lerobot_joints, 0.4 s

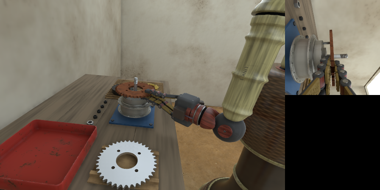R joints -47 31 74 66 -110 89 82, 580 201 117, 91 -41 3, -3 2 100, 7. Torso joints 290. Camera 465 744 356, 23 -89 -40, -96 -28 6
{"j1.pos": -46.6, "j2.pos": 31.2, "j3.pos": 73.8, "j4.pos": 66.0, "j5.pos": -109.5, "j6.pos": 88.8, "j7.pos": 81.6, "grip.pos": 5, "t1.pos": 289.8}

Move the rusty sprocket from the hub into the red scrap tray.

{"j1.pos": -46.6, "j2.pos": 22.9, "j3.pos": 73.3, "j4.pos": 72.0, "j5.pos": -109.5, "j6.pos": 89.1, "j7.pos": 79.0, "grip.pos": 0, "t1.pos": 290.0}
